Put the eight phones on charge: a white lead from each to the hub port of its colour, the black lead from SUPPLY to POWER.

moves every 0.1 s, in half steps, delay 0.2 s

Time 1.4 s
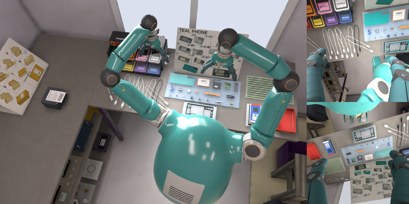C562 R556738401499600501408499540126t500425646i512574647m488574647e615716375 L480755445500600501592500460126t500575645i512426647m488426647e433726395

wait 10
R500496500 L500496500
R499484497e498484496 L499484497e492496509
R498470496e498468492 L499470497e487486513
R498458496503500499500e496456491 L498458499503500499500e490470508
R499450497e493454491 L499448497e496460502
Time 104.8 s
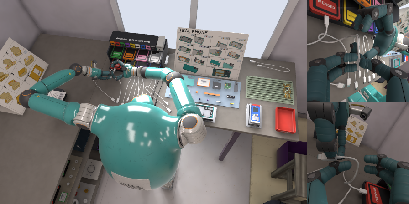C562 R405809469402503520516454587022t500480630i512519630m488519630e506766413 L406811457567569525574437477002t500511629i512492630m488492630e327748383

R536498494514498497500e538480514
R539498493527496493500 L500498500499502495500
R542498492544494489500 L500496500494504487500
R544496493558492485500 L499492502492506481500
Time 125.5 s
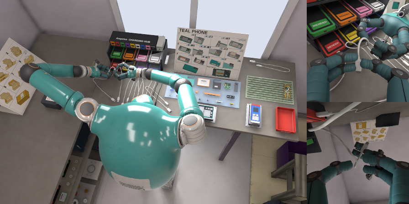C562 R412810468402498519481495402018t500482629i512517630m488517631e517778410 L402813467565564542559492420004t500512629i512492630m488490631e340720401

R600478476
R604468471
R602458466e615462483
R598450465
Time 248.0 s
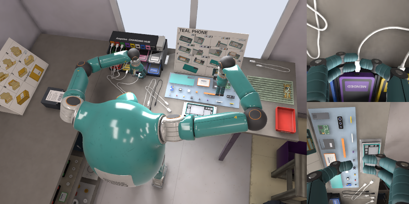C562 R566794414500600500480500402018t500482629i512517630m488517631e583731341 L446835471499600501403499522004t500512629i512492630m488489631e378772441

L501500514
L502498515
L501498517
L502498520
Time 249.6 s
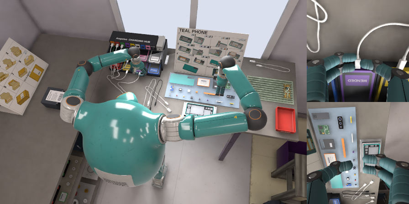C562 R566794414500600500480500402018t500482629i512517630m488517631e583731341 L447834474499600501403499522010t500514629i512488630m488487630e380771442

L490460431500528500500i500499500
L490470424500548500500
L491482429498568499500
L493492438498576499500
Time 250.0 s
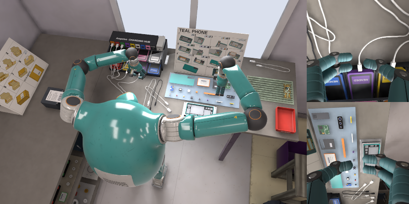C562 R566794414499600500480500402018t500482629i512517630m488517631e583731341 L445825463500600502407499537020t500519630i512482630m488482630e374768442

L496498444500576500500
L497500447500576500500
L498500450499576497500
L498502452498578499500
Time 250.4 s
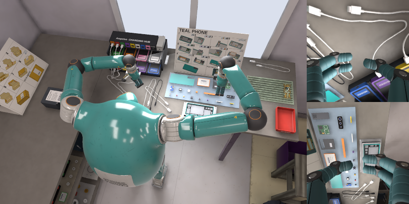C562 R566794414499600500480500402018t500482629i512517630m488517631e583731341 L444824449501600502442499581020t500519630i512482630m488482630e369766441

L498504452498578499500
L500504453498576499500e498488503
L498504452498576499500
L498504452499576497500
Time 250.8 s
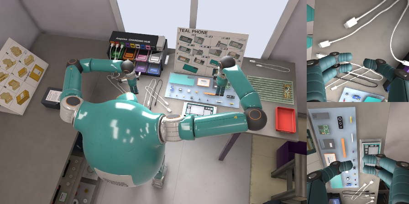C562 R566794414500600500480500402018t500482629i512517630m488517631e582731341 L443825438503600501498500600020t500519630i512482630m488482630e367765441

L499506451499576497500
L499508448500576500500
L500510446500574500500
L500516449498566499500
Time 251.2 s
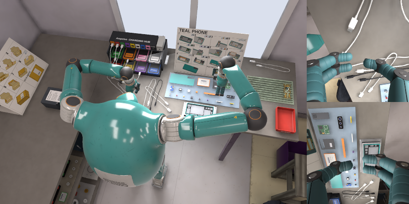C562 R566793414500600500480500402018t500482629i512517630m488517631e583731341 L443826427503600499553499585020t500519630i512482630m488482630e368764442

L500524458498554499500
L499528474500540500500
L500526488500526500500
L499516497500514500500
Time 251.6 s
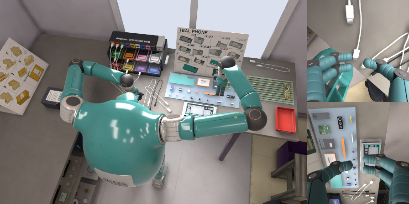C562 R566794414500600500480500402018t500482629i512517630m488517631e583731341 L443830417502600497585500552020t500519630i512482630m488482630e371766442

L500506500
hold
hold
L499520502
L497538505498502499500
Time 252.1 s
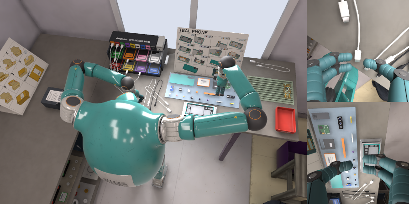C562 R566793414500600500480500402018t500482629i512517630m488517631e582731341 L443833417502600497590500544020t500519630i512482630m488482630e372767442

L498542503498504499500
L501536503500504500500
L500522500
hold
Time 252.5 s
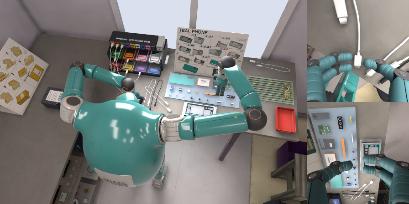C562 R566794414500600500480500402018t500482629i512517630m488517631e583731341 L442839417502600496590500543020t500519630i512482630m488482630e371771440

hold
Lt500496500i500503501m500504500
L497502501t500495500i500504501
Lm500505500
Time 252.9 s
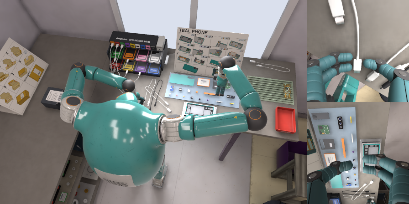C562 R566794414500600500480500402018t500482629i512517630m488517631e583731341 L443842417502600496591500542019t500519629i512482630m488482630e371772440

Lt500497500i500504500m500505500
Lt500502500i500504501m500499500
Li500504501m500499500
Li500504501
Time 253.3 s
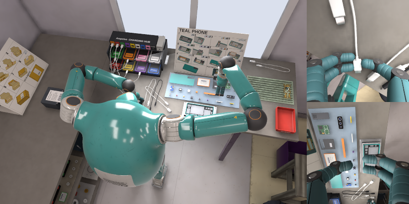C562 R566794414500600500480500402018t500482629i512517630m488517631e582731341 L442842417502600496591500542011t500514629i512487630m488486631e371772440

Li500504501
Li500504501
Li500501501
L502492501t500495498i500502499m500504498
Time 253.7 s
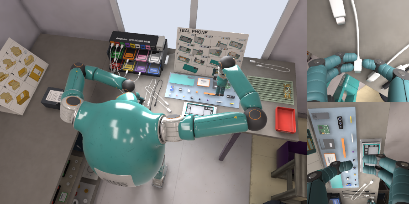C562 R566794414500600500480500402018t500482629i512517630m488517631e582731341 L442842417502600496591500542011t500516629i512491630m488485631e371772440

L501480503t500490495i500505496m500508496
L501474503t500486493i500509495m500511495
L500476500
Li500509495
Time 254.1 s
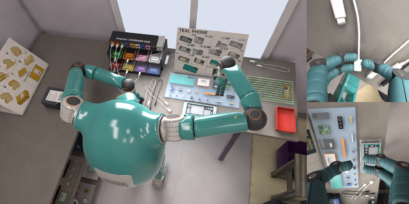C562 R566794414500600500480500402018t500482629i512517630m488517631e583731341 L442839418502600496591500542008t500514628i512492630m488486630e371771440

L500496500t500488493m500510496
Li500510495
Lm500511495
L501498503500498500500
L503486511500492500500e502484504
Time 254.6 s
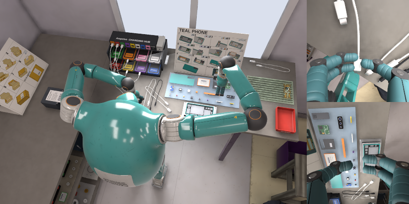C562 R566793414500600500480500402018t500482629i512517630m488517631e582731341 L442837417502600496591500542007t500514629i512492630m488487630e371769441

L508470521502484501500
L513448536502468501500
L515432549502454501500
L508428561502442501500
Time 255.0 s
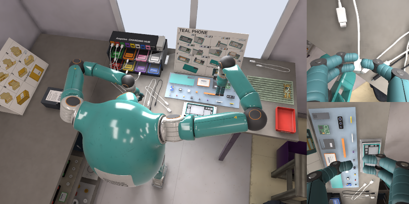C562 R566793414500600500480500402018t500482629i512517630m488517631e582731341 L444832421502600497587500550007t500514629i512493630m488487630e371766442

L497432568502432501500
L481444570503428502500
L469456568503430502500
L461466565503430502500
